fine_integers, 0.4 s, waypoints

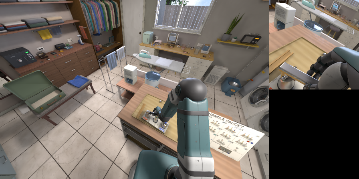R 496 165 155, 3 31 -95, 99 -10 -1, 16, tips 15 31 124, 24 62 125, 6 62 125. Base. Camera 17 199 941, 66 22 -71, 32 -95 0
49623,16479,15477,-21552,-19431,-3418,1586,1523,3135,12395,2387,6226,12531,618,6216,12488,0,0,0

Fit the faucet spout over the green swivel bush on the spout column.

49337,16830,15517,-21340,-19859,-3270,3067,1488,1898,12438,2402,7409,12526,615,7471,12505,0,0,-2
